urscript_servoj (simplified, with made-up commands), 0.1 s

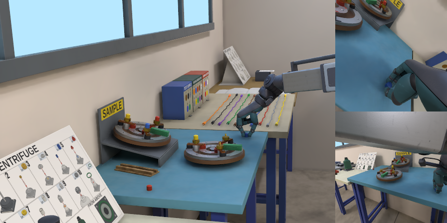R joints 50 79 199 33 -58 -63, 587 -497 866, 0 0 -100, 100 0 0, 8, tips 16 36 121, 23 61 122, 7 57 122, -8 29 71, -17 30 62. Torso joints 700. Base. Camera 369 1379 1369, 28 -94 -21, -96 -27 -4
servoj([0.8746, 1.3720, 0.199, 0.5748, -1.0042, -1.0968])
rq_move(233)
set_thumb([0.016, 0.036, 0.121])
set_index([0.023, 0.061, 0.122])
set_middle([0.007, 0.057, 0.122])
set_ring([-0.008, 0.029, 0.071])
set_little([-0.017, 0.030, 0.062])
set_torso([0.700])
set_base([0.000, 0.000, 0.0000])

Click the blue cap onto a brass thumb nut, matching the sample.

servoj([0.8743, 1.3837, 0.198, 0.5708, -1.0139, -1.0889])
rq_move(255)
set_thumb([0.016, 0.047, 0.117])
set_index([0.023, 0.057, 0.121])
set_middle([0.006, 0.050, 0.119])
set_ring([-0.008, 0.028, 0.067])
set_little([-0.016, 0.030, 0.059])
